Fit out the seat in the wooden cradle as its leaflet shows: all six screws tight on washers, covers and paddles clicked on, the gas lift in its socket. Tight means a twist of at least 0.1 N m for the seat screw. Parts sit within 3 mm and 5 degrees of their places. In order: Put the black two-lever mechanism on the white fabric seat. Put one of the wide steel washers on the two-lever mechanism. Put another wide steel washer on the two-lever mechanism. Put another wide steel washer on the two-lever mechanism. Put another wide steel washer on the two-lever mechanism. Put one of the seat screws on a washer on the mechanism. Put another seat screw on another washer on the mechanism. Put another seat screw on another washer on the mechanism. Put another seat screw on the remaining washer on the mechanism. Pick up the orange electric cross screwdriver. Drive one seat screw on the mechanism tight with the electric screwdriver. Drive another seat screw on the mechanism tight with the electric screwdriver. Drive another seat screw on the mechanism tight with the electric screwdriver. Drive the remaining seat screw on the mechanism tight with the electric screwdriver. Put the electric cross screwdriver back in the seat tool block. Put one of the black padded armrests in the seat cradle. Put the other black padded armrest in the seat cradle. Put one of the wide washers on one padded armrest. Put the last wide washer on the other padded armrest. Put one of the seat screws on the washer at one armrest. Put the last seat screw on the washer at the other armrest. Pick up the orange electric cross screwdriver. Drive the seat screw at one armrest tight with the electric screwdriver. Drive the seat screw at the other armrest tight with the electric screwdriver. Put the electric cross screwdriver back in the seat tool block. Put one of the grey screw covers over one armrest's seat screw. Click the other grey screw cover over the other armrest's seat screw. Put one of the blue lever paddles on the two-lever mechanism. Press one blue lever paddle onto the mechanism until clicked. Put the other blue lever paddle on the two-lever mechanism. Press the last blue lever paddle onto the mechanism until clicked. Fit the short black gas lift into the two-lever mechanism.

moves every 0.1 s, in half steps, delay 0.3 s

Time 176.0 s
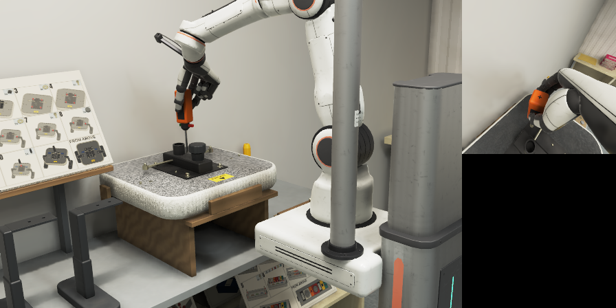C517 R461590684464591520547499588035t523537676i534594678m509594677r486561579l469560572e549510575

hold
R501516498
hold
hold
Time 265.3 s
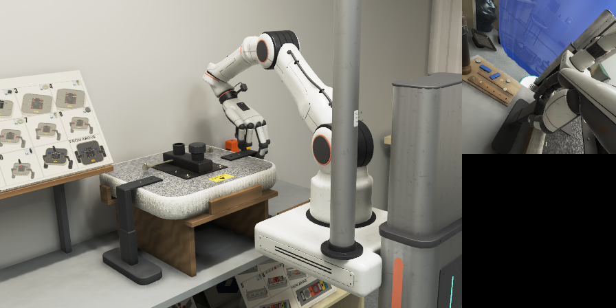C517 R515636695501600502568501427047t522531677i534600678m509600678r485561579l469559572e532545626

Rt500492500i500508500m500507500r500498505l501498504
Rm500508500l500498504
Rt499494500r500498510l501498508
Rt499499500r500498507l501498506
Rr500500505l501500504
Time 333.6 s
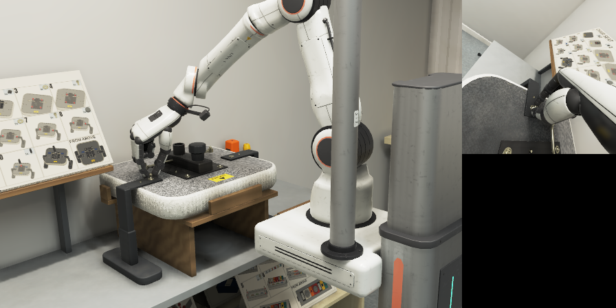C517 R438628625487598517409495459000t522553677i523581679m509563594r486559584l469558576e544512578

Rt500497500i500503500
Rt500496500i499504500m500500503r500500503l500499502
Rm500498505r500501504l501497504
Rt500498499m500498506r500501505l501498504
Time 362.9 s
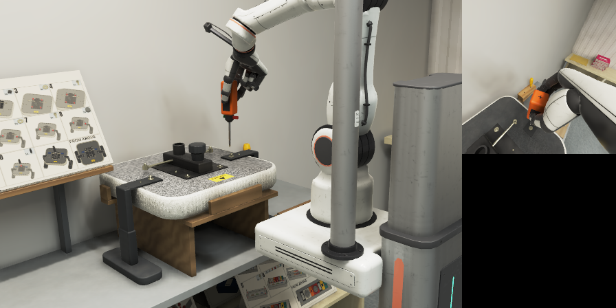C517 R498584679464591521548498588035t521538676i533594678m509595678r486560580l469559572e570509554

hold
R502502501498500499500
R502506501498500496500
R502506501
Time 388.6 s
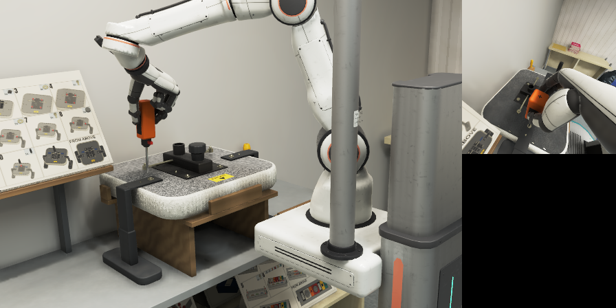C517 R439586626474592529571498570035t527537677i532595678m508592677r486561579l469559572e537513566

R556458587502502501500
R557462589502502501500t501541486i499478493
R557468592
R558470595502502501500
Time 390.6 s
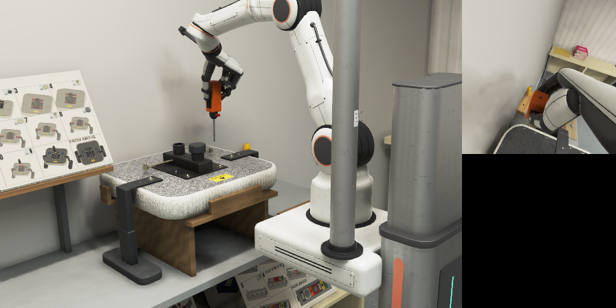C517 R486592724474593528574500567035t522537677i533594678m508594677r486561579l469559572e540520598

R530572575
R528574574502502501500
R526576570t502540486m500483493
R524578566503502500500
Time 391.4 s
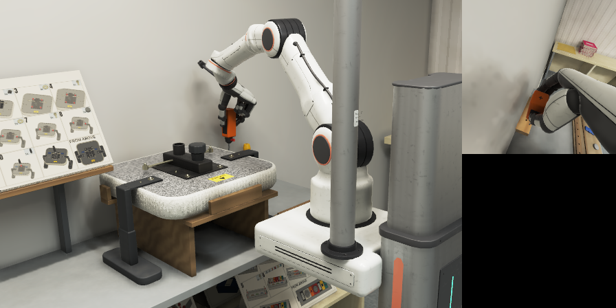C517 R498624757475593528576501565035t521537676i533594678m509594677r486561579l469559572e535541625

R500512497
hold
R500496497
hold
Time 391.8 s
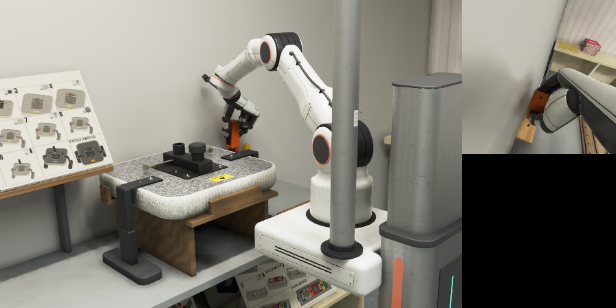C517 R499634762475592529576500565035t521537676i533594678m509594678r486561579l469559572e535546628

hold
hold
R500496497
R498496496
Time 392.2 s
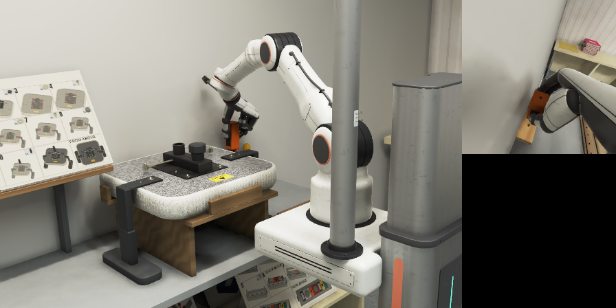C517 R499634762475592529576500565035t521537676i533594678m509594678r486561579l469559572e535546628

hold
R501494496
hold
hold
R498498499
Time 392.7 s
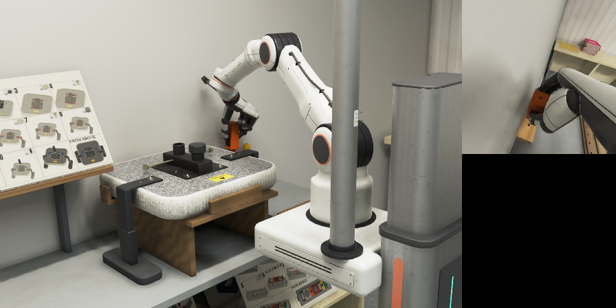C517 R499634762475592529576500565035t521537676i533594678m509594678r486561579l469559572e534546628

R497502500
R496504502500500497500
R496506502
R497508500
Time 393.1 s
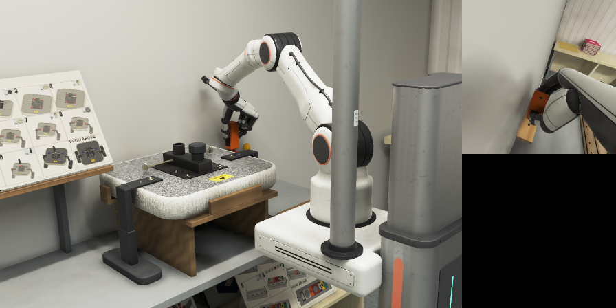C517 R499634762475592529576500565035t521537676i533594678m509594678r486561579l469559572e534546628

R498506499
R500504497
R500504497
R502504497
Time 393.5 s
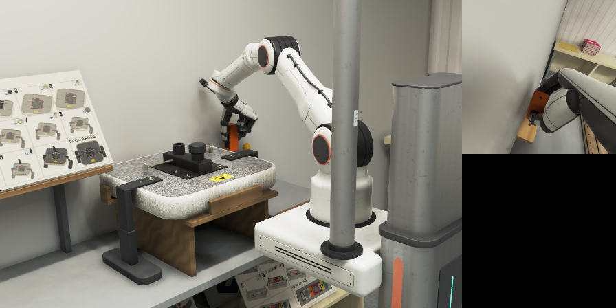C517 R498637763476593529576499565035t521537676i533594678m509594678r486561579l469559572e533549630

R501502498
hold
hold
hold
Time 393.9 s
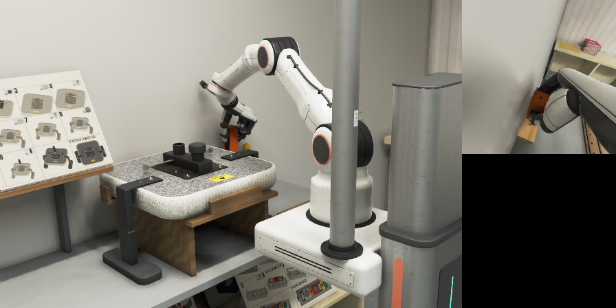C517 R498638763476593529576499565035t521537676i533594678m509594678r486561579l469559572e533549630

R502506497
R502518497
R502532497
R500540497
R500540497
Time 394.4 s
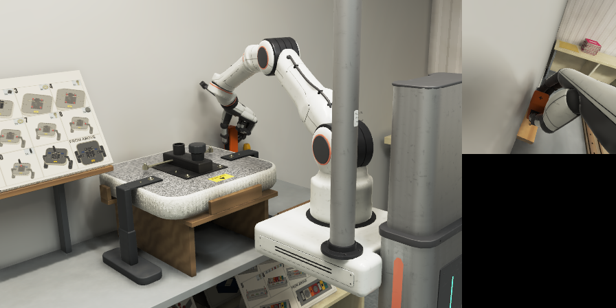C517 R498640763476593529576499565035t521537676i533594678m509594678r486561579l469559572e533550630

R500536497
R501524498
R501512498
R502504497
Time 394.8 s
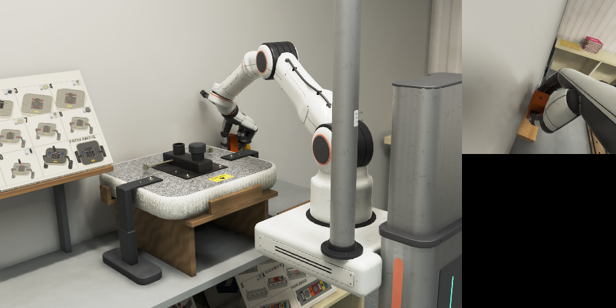C517 R498648763476593529576499565035t521537676i533594678m509594678r486561579l469559572e532553632

hold
hold
hold
Rt502521495i499490498m499490497
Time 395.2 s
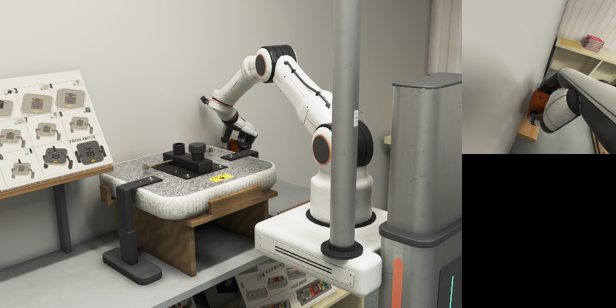C517 R498653763476593529576499565035t521537676i533594678m509594678r486561579l469559572e532555633

Rt499500500i500499500m500499500
Rt500499500i500501500m500501500
Rt500499500i500502500m500502500
Rt501500500i500502500m500502500
Rt501499500i500503500m500502500
Rt501492500i500508500m500508500r500500504l501498504
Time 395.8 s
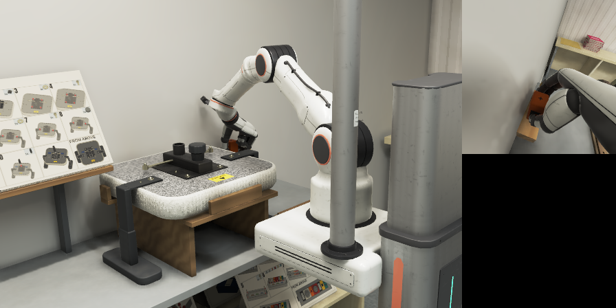C517 R498653763476593529576499565039t520534677i534594678m509595678r486561579l469559572e532555633

Rt500493500r500498505l500498504
Rt500496500m500505500r500497510l501497508
Rl500499505
Rr500500505l500500504
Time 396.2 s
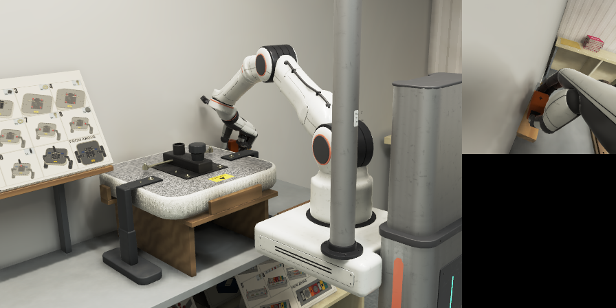C517 R498652763476593529576499565046t521532677i534599678m509599678r486560580l469559573e532555633

Rt500501500r500500503l501500502
Rr500500503l501500502
Rr500500503l501500502
R501494498r500500502l500500502
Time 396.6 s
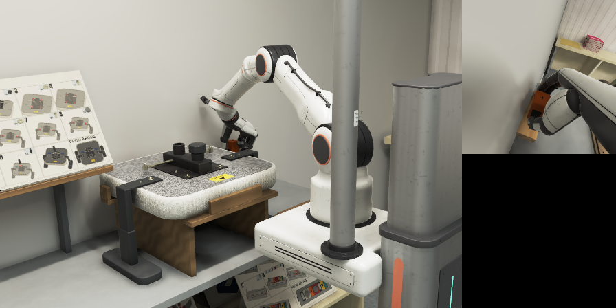C517 R498652763476593529576499565055t521528677i534604678m509604678r486558590l469556581e532555633

R501484498
R501464498l500499501
R501442496l501499501
R501426496
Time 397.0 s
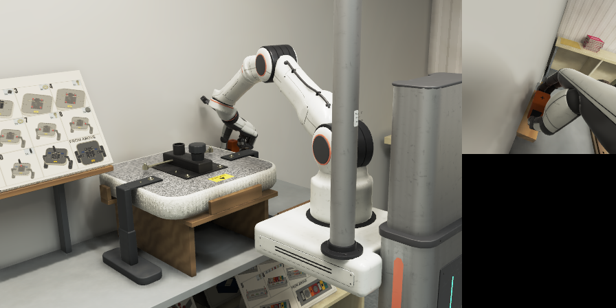C517 R498652763476593529576499565054t521529677i534604678m509604678r486558593l469556583e532554633

R502422497
R502436497
R503458495
R502478497
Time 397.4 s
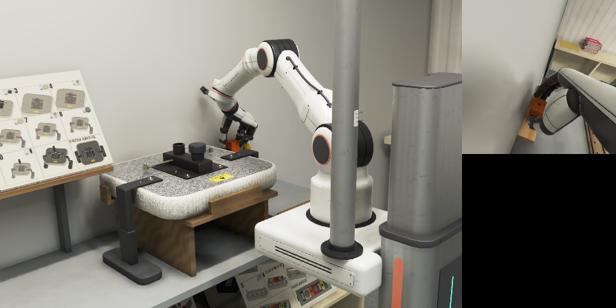C517 R498639762476593529576499565054t521529677i534604678m509604678r486558594l470555585e533548629

R501490498
hold
hold
hold
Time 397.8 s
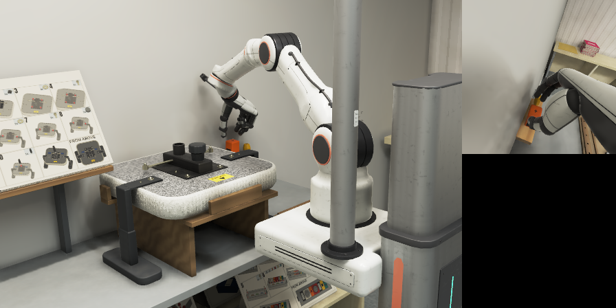C517 R498632762476593529576499565054t521529677i534604678m509604678r486558594l470555585e534546628

Rt500499500i500502501m500499499
Rt500490502i498513503m499486492
Rt500474502i494528502m498469471
Rt500463499i491536498m499461445
Rt500468497i492527496m501474440
Rt501480496i494516496m502491462
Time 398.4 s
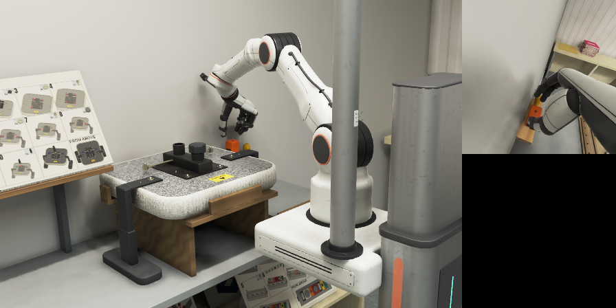C517 R498631762476593529576499565057t521526677i533609680m509600676r486558594l470555585e534546628

Rm501499485
Rt500497499m500500496
hold
hold
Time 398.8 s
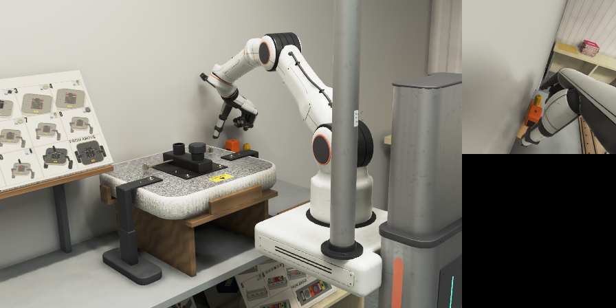C517 R498631762476593529576499565098t521486675i523648677m509562608r486558594l470555585e534546628

hold
R502498497t500503501i500499500
R507502490500504500500t500512502i499494502
R516508482498508499500t500517502i499489501
R529520466498514496500t500514501i500490500
R541530453495520494500t500510499i500491499
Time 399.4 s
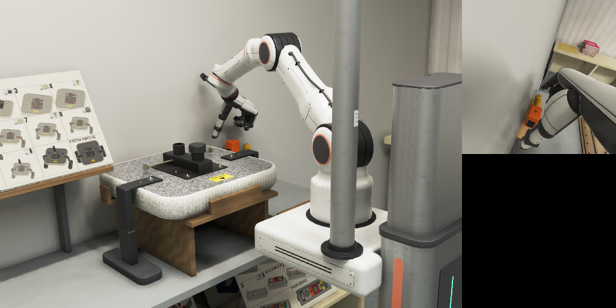C517 R499631762476593529576499565096t521486675i522644678m509562606r486558594l470555585e534546628

R552538441492526494500t500510499i500491499
R558542433492532494500t500511500i500489500
R562546431490532493500t500513500i500487500
R562546431489532495500t500511498i500487499
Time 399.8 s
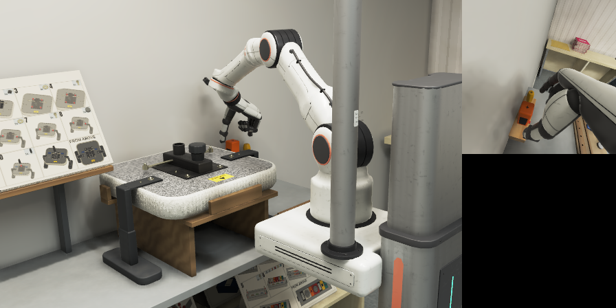C517 R505636756481594529582499557072t522503677i522632678m509562606r486558594l470555585e534543626

R563544432489532495500t500509495i500488492
R563546429489534495500t500508490i501488484
R562546431488532496500t501509484i502488481
R564548430488532496500t500504491i502490487
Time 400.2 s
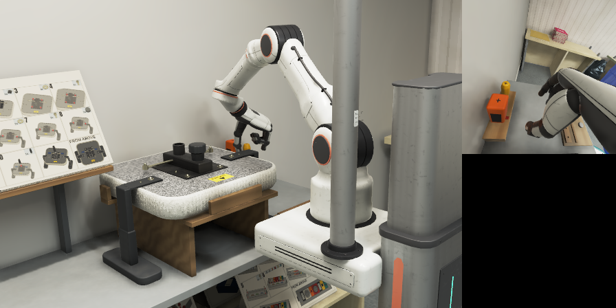C517 R520647740492596527594499534047t522520675i521614677m509562606r486558594l470555585e535540624

R565546433488532496500t501504490i502491495
R563546432487534498500t501508493i500497499
R563546432487534498500i500497500
R566548432487532498500t499500501i500497499
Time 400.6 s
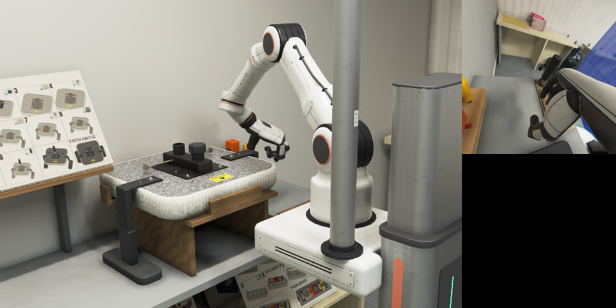C517 R534657725500598521599498510030t522529661i524598657m509562606r486558594l470555585e537540624

R566548432488532499500t500505501i502490496m500500497r500500497l500501498
R565546433487532501500t500500499i500499500m500501500r500499500l500501500
R565544433489532502500t501501498l500500501
R564544435489530502500t501500499m500500502r500500502
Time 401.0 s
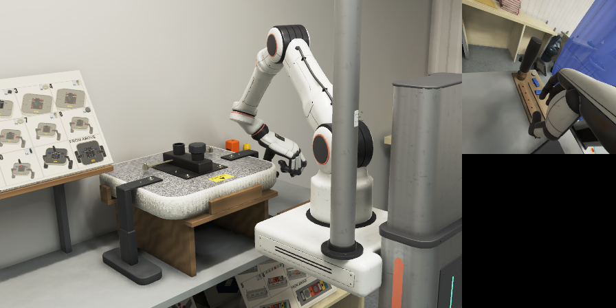C517 R548668710505599512599497486022t523534656i524594656m509561605r486558593l470555585e541542627

R559540439489528502500t501503500
R549534449492524501500
R534522463494518501500
R522512476496510499500
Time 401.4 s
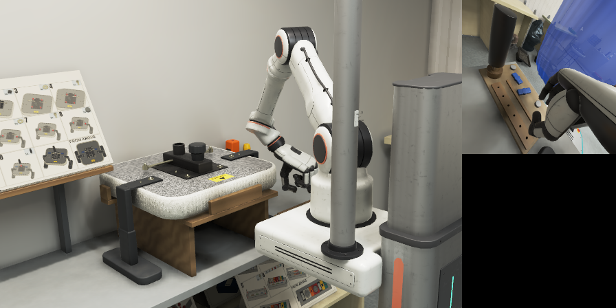C517 R561677697505600504594497466020t524536655i524593656m509562605r486557594l470555585e545543630

R511504488497504500500
hold
hold
hold
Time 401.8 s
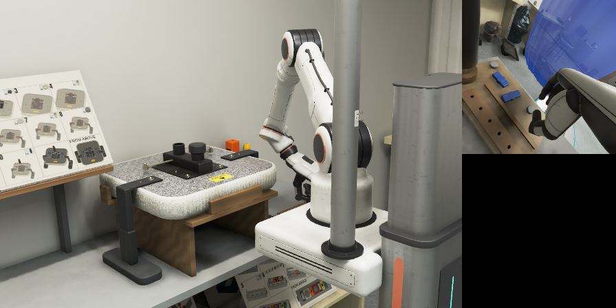C517 R569683689504600499588496454017t524539655i524594657m509562606r486557594l470555585e550545632

R500508497
R501518498
R500532500
R500540500
